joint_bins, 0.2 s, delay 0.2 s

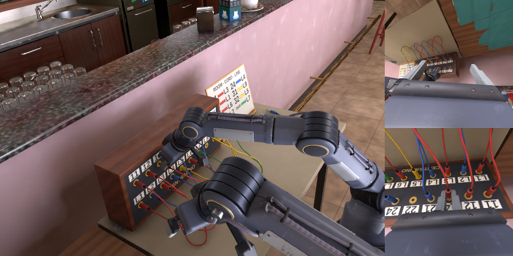R joints -62 60 -58 57 17 57 21, 622 74 176, 56 0 -83, 0 100 0, 12. L joints -21 -28 -17 91 -10 84 -32, 311 331 327, 53 -28 -80, 47 88 0, 110. Torso joints 323. Base. Camera 3 719 832, 53 -68 -51, -81 -57 -8

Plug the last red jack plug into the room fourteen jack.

131 130 129 123 128 130 128 1 128 128 128 128 128 128 128 255 128 128 128 128
